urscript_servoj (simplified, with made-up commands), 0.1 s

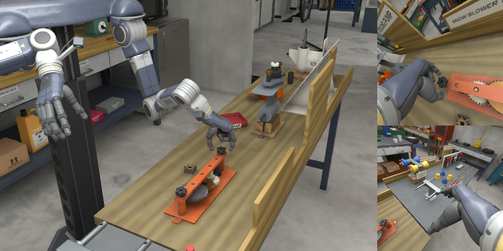R joints 60 91 -72 133 53 -102 122, 442 -220 325, 40 24 -88, 64 -77 8, 96, tips 15 -12 123, 21 106 124, 4 106 125, -13 107 122, -28 104 102. L joints 10 25 -23 93 -25 -99 60, 517 247 94, 0 0 -100, -57 -82 0, 29, tips 4 -18 123, 15 -79 126, 6 -44 74, -10 -40 66, -22 -40 59. Torso joints 594. Base. Camera 1270 -585 735, -66 60 -44, 68 73 -2
right: servoj([1.0488, 1.5913, -1.2645, 2.3174, 0.9194, -1.7755, 2.1240])
right: rq_move(0)
right: set_thumb([0.015, -0.012, 0.123])
right: set_index([0.021, 0.106, 0.124])
right: set_middle([0.004, 0.106, 0.125])
right: set_ring([-0.013, 0.107, 0.122])
right: set_little([-0.028, 0.104, 0.102])
left: servoj([0.1714, 0.4349, -0.3966, 1.6199, -0.4304, -1.7346, 1.0421])
left: rq_move(178)
left: set_thumb([0.004, -0.018, 0.123])
left: set_index([0.015, -0.079, 0.126])
left: set_middle([0.006, -0.044, 0.074])
left: set_ring([-0.010, -0.040, 0.066])
left: set_little([-0.022, -0.040, 0.059])
set_torso([0.594])
set_base([0.000, 0.000, 0.0000])

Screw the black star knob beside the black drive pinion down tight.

right: servoj([1.0479, 1.5908, -1.2655, 2.3158, 0.9186, -1.7747, 2.1235])
left: servoj([0.1714, 0.4366, -0.3965, 1.6178, -0.4286, -1.7342, 1.0400])
left: rq_move(172)
left: set_thumb([0.014, -0.015, 0.124])
left: set_index([0.015, -0.079, 0.125])
set_base([0.000, 0.000, -0.0007])
